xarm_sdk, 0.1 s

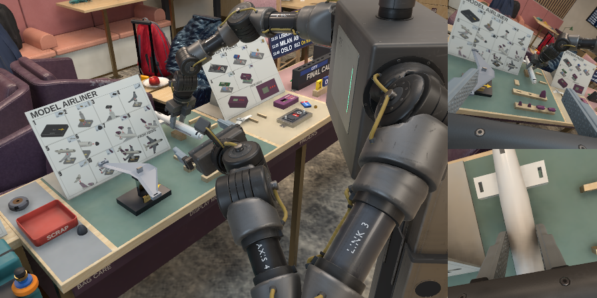R 626 -553 65, 27 -23 -93, -64 -77 0, 35. L 442 54 345, 51 -84 -19, -78 -55 30, 110. Base. Camera 319 826 787, 8 -85 -52, -100 -7 -3
right.set_servo_cartesian([626.4, -552.7, 64.8, 179.8, -21.1, -40.0])
right.set_gripper_position(273)
left.set_servo_cartesian([441.6, 54.0, 345.1, 122.4, -69.3, 0.9])
left.set_gripper_position(850)
base.move(0.0, 0.0, 0.0)

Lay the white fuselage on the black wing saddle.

right.set_servo_cartesian([606.3, -531.9, 103.6, 179.8, -21.1, -40.0])
right.set_gripper_position(10)
left.set_servo_cartesian([440.3, 54.7, 345.6, 122.3, -69.3, 1.0])
